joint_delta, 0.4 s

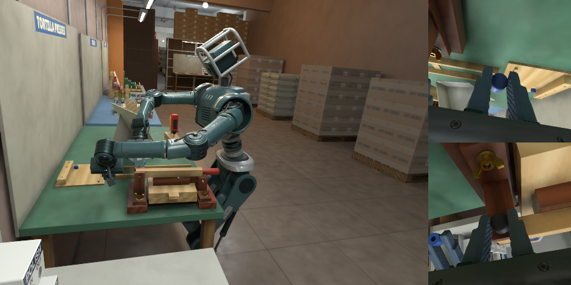R joints 89 -1 -106 77 -74 33 161, 447 211 924, 2 68 -74, -100 4 1, 21. L joints 69 46 -69 58 -64 81 94, 564 269 913, 0 -66 -75, 100 -2 2, 19. Torso joints 392. Base. Camera 486 1336 1387, -29 -91 -29, -96 28 8

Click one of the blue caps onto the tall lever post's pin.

R496479502476503504499490 L500499500498500501499498 B500500500
